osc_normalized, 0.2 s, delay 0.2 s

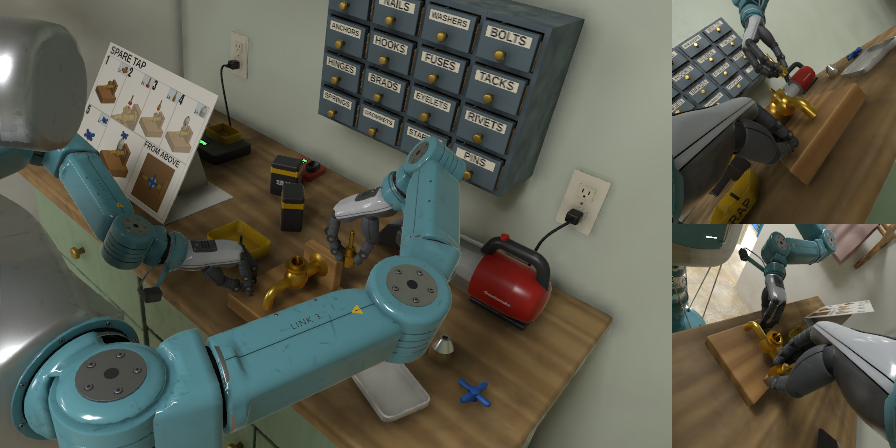R 562 -138 151, 1 0 -100, -24 97 0, 16, tips 15 32 124, 23 61 125, 6 64 126. L 462 8 49, 42 -24 -87, -75 45 -48, 0, tips 16 -48 122, 25 -51 126, 6 -51 125. Base. Camera -94 -546 713, 69 47 -55, 62 -78 11

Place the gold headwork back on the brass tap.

[-0.105, 0.174, -0.012, 0.008, -0.002, 0.312, 0.98, 0.000, 0.000, 0.000, 0.000, 0.000, 0.000, 0.000, 0.000, 0.000, 0.000, 0.000, 0.000, 0.000, 0.000, 0.000, 1.00, 0.000, 0.000, 0.000, 0.000, 0.000, 0.000, 0.000, 0.000, 0.000, 0.000, 0.000, 0.000]
